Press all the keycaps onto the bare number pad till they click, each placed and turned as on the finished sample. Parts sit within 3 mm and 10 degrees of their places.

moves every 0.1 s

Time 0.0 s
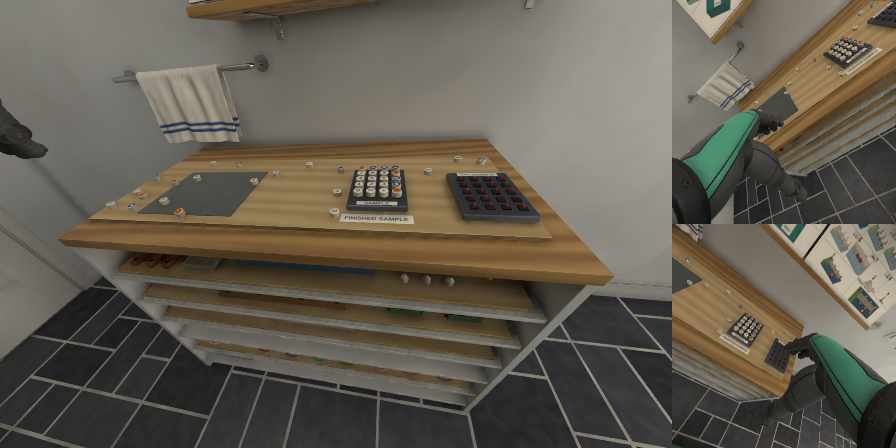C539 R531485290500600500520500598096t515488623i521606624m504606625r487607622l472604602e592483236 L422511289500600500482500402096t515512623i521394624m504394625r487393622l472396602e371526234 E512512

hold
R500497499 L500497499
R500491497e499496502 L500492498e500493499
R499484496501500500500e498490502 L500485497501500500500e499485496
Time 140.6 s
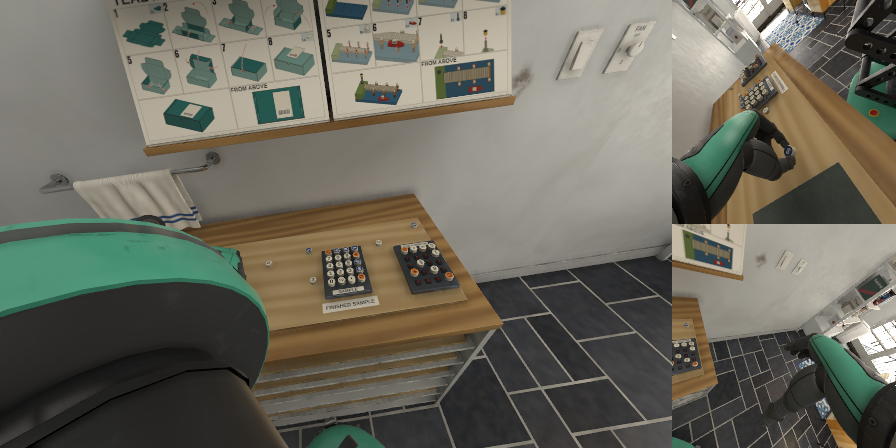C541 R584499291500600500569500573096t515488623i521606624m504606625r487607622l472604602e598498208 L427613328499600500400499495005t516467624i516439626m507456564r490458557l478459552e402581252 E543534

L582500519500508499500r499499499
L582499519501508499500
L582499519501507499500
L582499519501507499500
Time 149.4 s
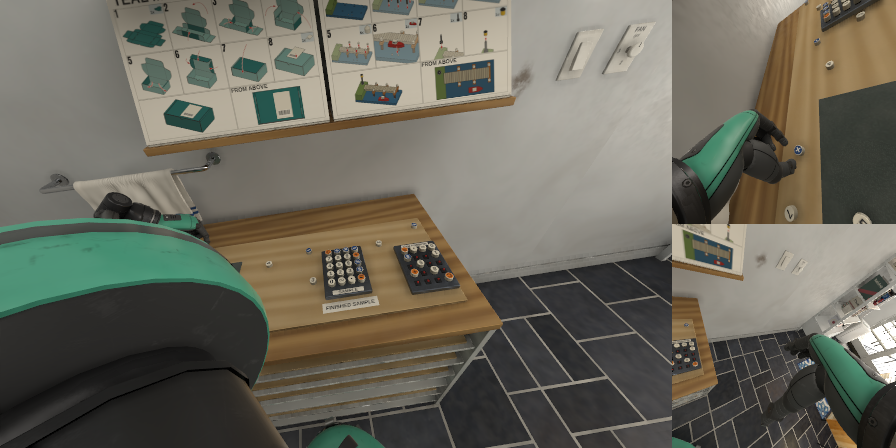C541 R584499291500600500569500573096t515488623i521606624m504606625r487607622l472604602e599498208 L383617372500600501418500442013t515473625i515434626m507456574r490460566l479461559e400571289 E543534

L503509501
L506517502
L506521502
L504519501
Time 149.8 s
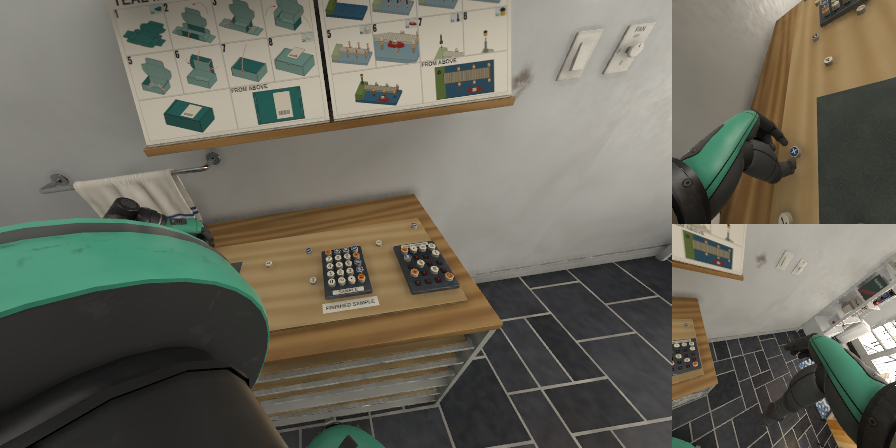C541 R584499291500600500569500573096t515488623i521606624m504606625r487607622l472604602e599498208 L385622372500600500418500443013t515473625i515434626m507456574r490460566l479461559e401573289 E543534

L501514501500501500500
L500509500
L500504500
hold
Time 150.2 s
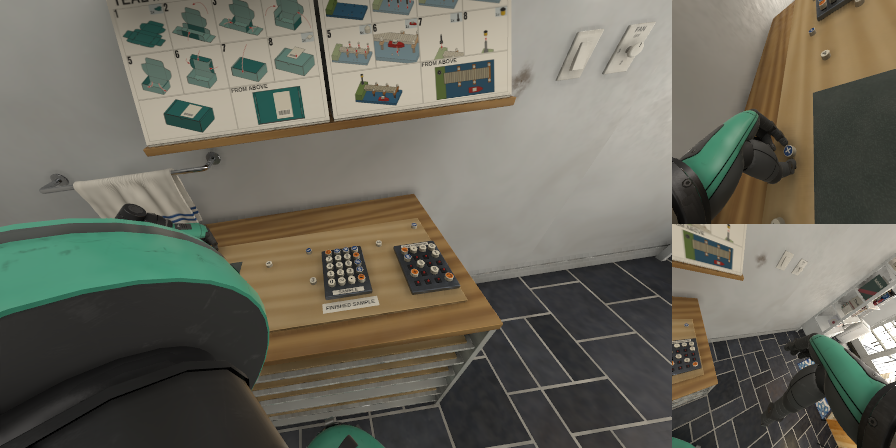C541 R584499291500600500569500573096t515488623i521606624m504606625r487607622l472604602e599498208 L385627373500600500418500443013t515473625i515434626m507456574r490460566l479461559e402574290 E543534

hold
hold
Li500500499
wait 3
Lt500497500i500501501
Lt500495500i500503501
L501500501t500495500i500504500
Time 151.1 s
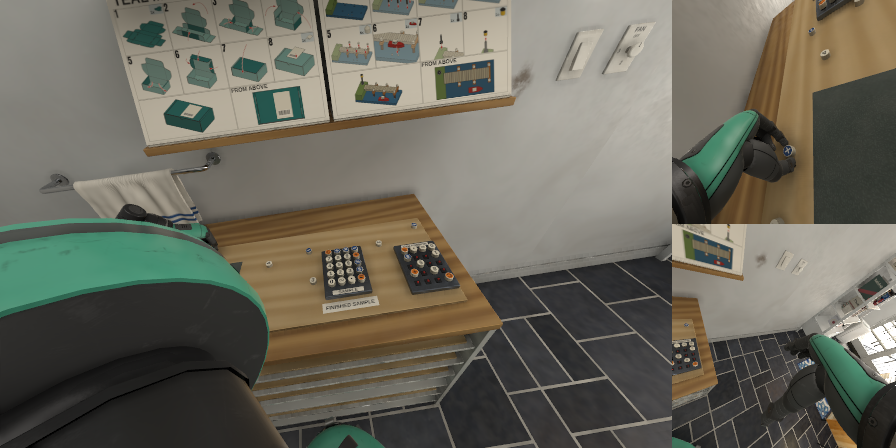C541 R584499291500600500569500573096t515488623i521606624m504606625r487607622l472604602e599498208 L385627373500600500418500443009t515469625i515435626m507456574r490460566l479461559e402574290 E543534

Lt500495500i500506500
L500495500t500495500i501506500
L500489499t500497499i500503499
L504487499t501493497i501507497m500500498r500500498l500499499
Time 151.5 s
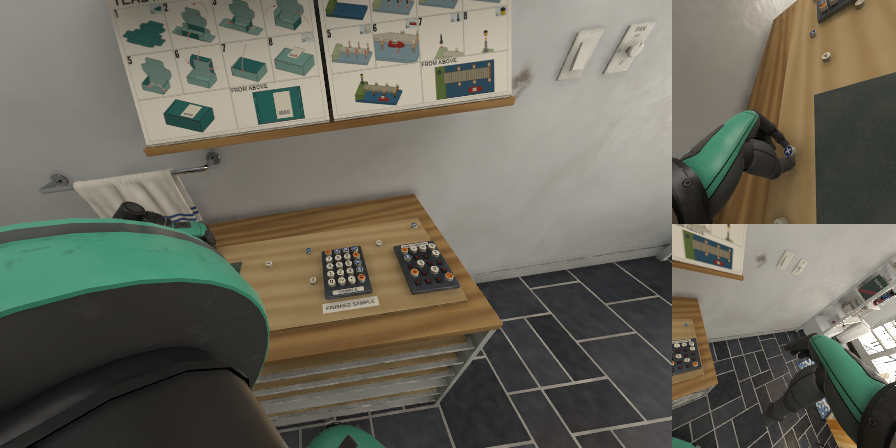C541 R584499291500600500569500573096t515488623i521606624m504606625r487607622l472604602e599498208 L385624373500600500418500443006t515468625i515438626m507456574r490460566l479461559e402573289 E543534

L510489498500502500500t502489496i502511496m500500497r500500497l500500497e496499493
L525486494500506500500m500500497l501500497
L542481490500510499500t501489497m500500497r500500497l501500497
L560480486500514499500m500500497r500500497
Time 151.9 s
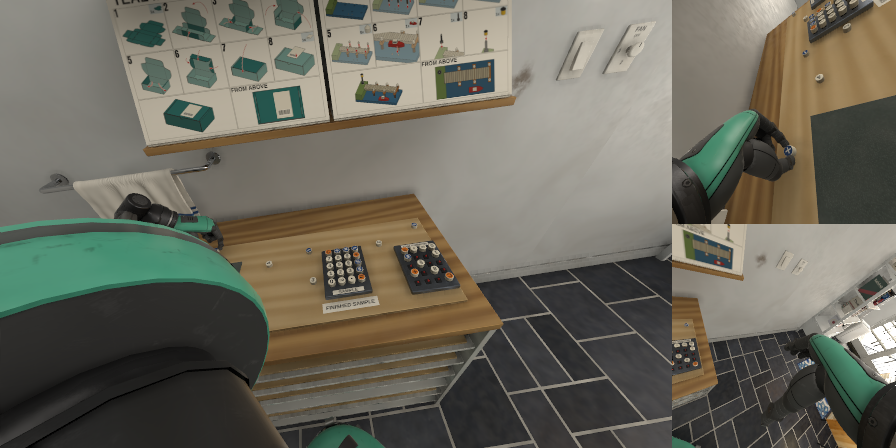C541 R584499291500600500569500573096t515488623i521606624m504606625r487607622l472604602e599498208 L397618370500600501413500451005t515467624i516438625m507456570r490460562l479461556e401575285 E543534

L571482483499516500500m500500497l500500498
L577489481499518500500m500500497r500500497l500500498
L578495481499518499500
L578499481500519498500m500500497r500499497l500499498
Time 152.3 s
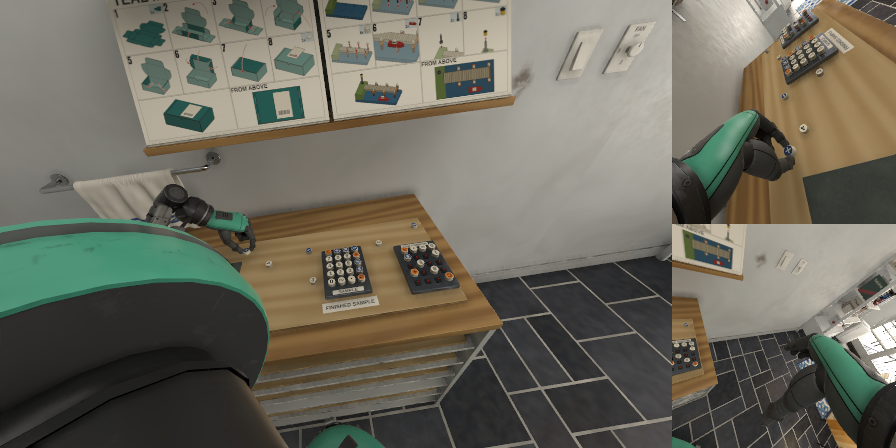C541 R584499291500600500569500573096t515488623i521606624m504606625r487607622l472604602e598498208 L427614363499600500404499473005t515467624i516438625m507456567r490460559l479461553e403580279 E543534

L578500481500518499500
L579500481500518499500m500500497l500499498
L579500481499518499500m500500497r500499499l500499499
L578500482499519499500e508500521
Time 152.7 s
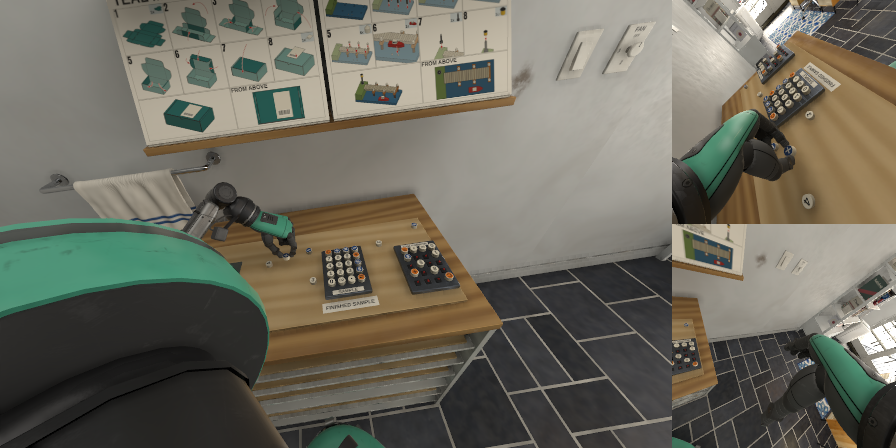C541 R584499291500600500569500573096t515488623i521606624m504606625r487607622l472604602e599498208 L458614355499600500400499498005t515467624i516438625m507456563r490459557l478459552e406583282 E543534

L578500482500519499500e509498527
L578500481500518499500m500499500r499499499l500499499
L578499481500518499500
L577499482500518499500
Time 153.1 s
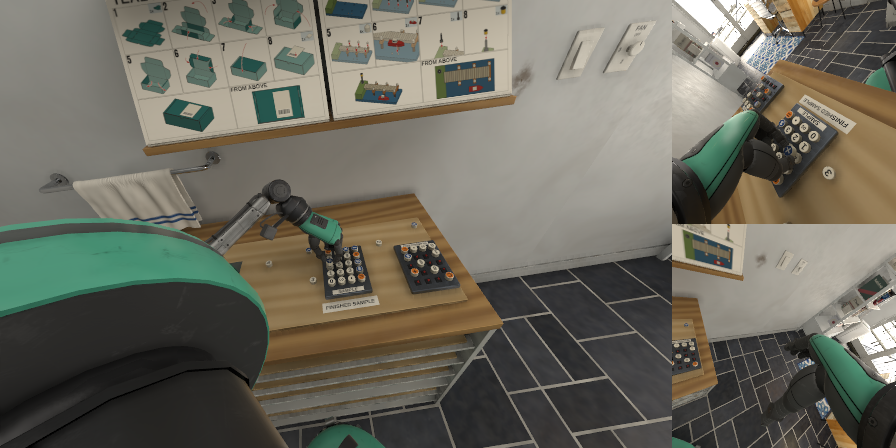C541 R584499291500600500569500573096t515488623i521606624m504606625r487607622l472604602e598498208 L489614348499600500403499524005t515467624i516438625m507455563r490458556l478458551e411582294 E543534

L577500483500518499500e537502540
L577500483500517499500e548507536
L577500483500518499500e558511531
L577501483500518499500
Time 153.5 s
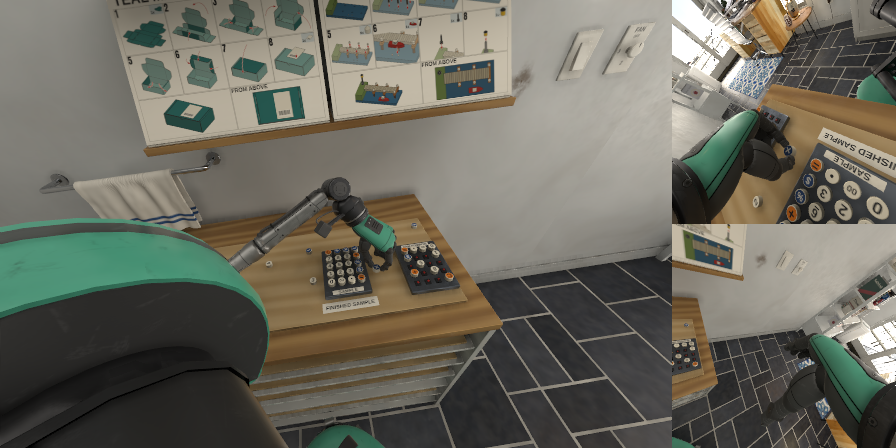C541 R584499291500600500569500573096t515488623i521606624m504606625r487607622l472604602e599498208 L515614342499600500410499544005t515467624i516438625m507455563r490458556l478458551e429584309 E543534

L575503484500517499500
L567503486500515499500
L555503488500512499500
L536501492501508499500
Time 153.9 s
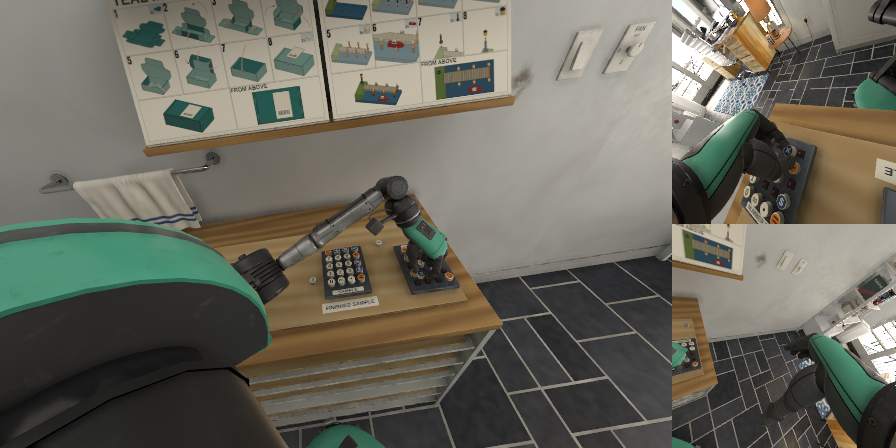C541 R584499291500600500569500573096t515488623i521606624m504606625r487607622l472604602e598498208 L544616335499600499423500563005t515467624i516438625m507455563r490458556l478458551e454586315 E543534

L519500496501505499500
L506500499
hold
L500500501
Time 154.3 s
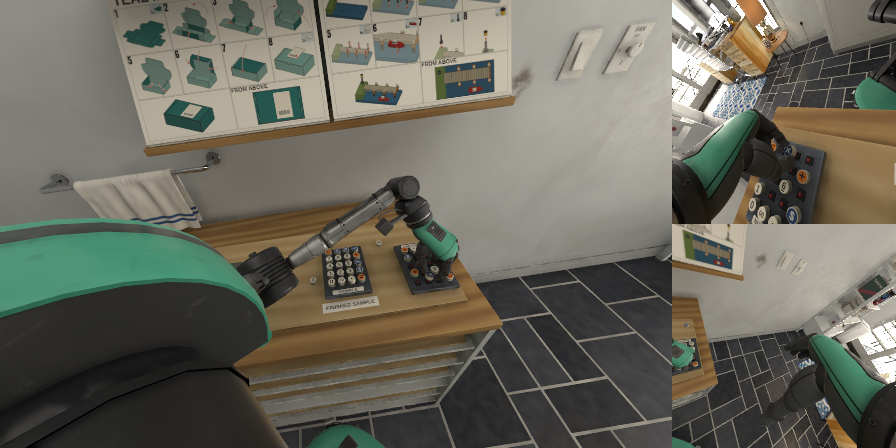C541 R584499291500600500569500573096t515488623i521606624m504606625r487607622l472604602e599498208 L547616334500600500425500566005t515467624i516438625m507455563r490458556l478458551e459585315 E543534

hold
hold
hold
L501504501500499500500
L501508502500498500500t502490497i501510497r500499500
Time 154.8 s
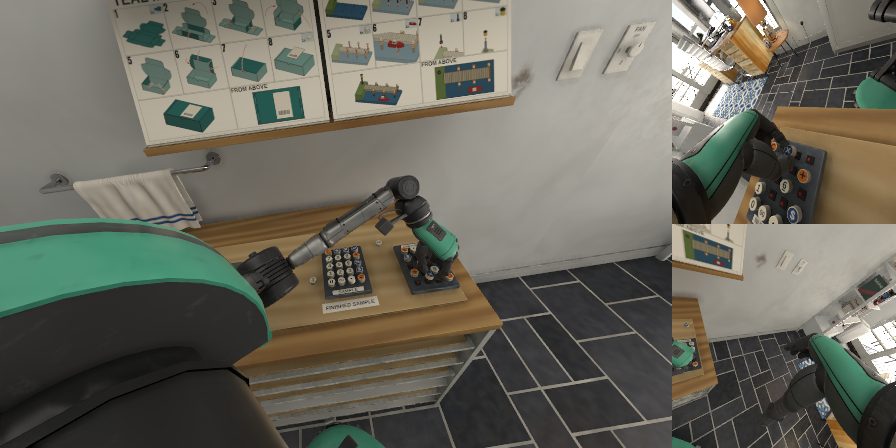C541 R584499291500600500569500573096t515488623i521606624m504606625r487607622l472604602e599498208 L547616334500600500424500565005t515467624i516438625m507455563r490458556l478458551e459586315 E543534

L501511502500498500500
L501511501
L500509500
L500507500
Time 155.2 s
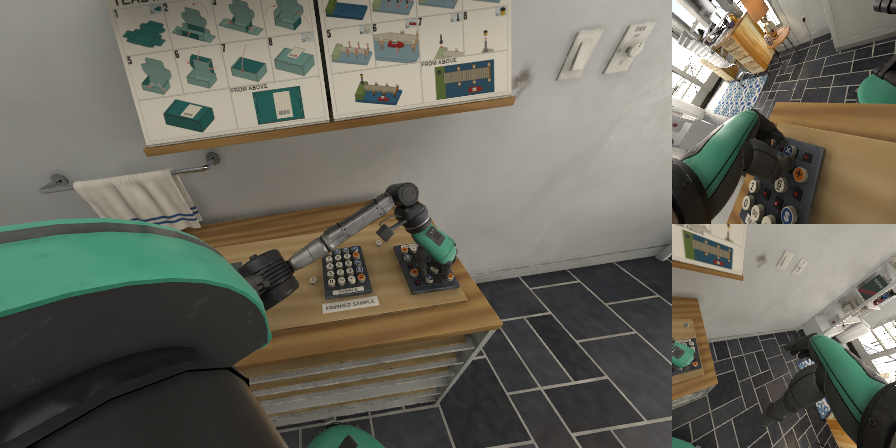C541 R584499291500600500569500573096t515488623i521606624m504606625r487607622l472604602e599498208 L548620335500600500423500564005t516467624i515439625m507455563r490457556l478458551e459586314 E543534

hold
hold
hold
hold
